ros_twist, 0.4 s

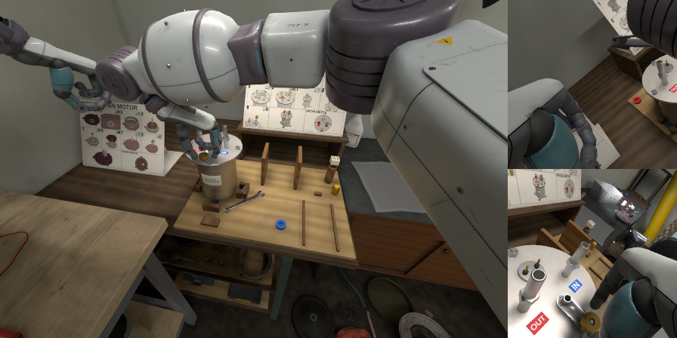R 653 246 251, 0 0 -100, 26 -96 0, 21, tips 21 29 153, 22 88 154, 8 54 93. L 633 514 371, 0 0 -100, -98 19 0, 0, tips 23 -48 133, 28 -65 135, 9 -54 85. Base. Head 11 40. Camera 228 16 575, 76 14 -64, 19 -98 0

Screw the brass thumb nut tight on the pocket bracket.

right_twist: {linear: {x: 0.001, y: -0.001, z: -0.002}, angular: {x: 0.00, y: 0.00, z: 0.58}}
right_gripper: {position: 0.005}
right_thumb: {thumb_x: 0.004, thumb_y: 0.033, thumb_z: -0.007}
right_index: {index_x: 0.006, index_y: -0.033, index_z: -0.007}
right_middle: {middle_x: 0.000, middle_y: -0.001, middle_z: -0.010}
left_twist: {linear: {x: 0.000, y: 0.000, z: 0.000}, angular: {x: 0.00, y: 0.00, z: 0.00}}
left_gripper: {position: 0.000}
left_thumb: {thumb_x: 0.000, thumb_y: 0.000, thumb_z: 0.000}
left_index: {index_x: 0.000, index_y: 0.000, index_z: 0.000}
left_middle: {middle_x: 0.000, middle_y: 0.000, middle_z: 0.000}
cmd_vel: {linear: {x: 0.000, y: 0.000}, angular: {z: 0.000}}
head: {pan: 0.00, tilt: 0.00}
